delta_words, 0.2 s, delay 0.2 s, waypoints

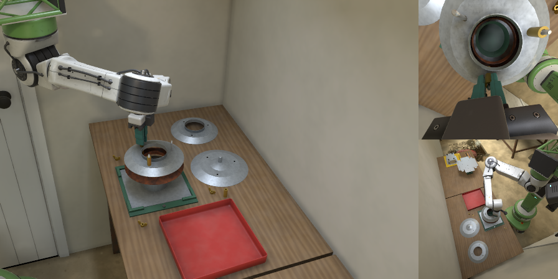R -188 875 1202, 0 100 0, -32 0 -95, 13. Base. Camera 1044, 4 58 81, 100 -6 0

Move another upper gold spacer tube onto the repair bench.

R up 5 tipaway 0 close 4 B500500500
